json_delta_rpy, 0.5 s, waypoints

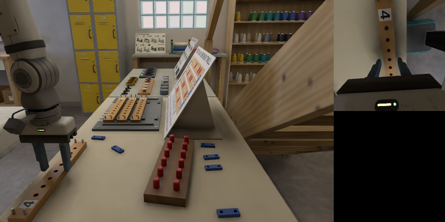R 354 -45 33, 1 0 -100, -100 3 -1, 47. Camera 636 -512 348, -2 94 -35, 100 2 -1

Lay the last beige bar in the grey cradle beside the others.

{"arm": {"position": {"x": -0.3, "y": 0.0, "z": -13.4}}}
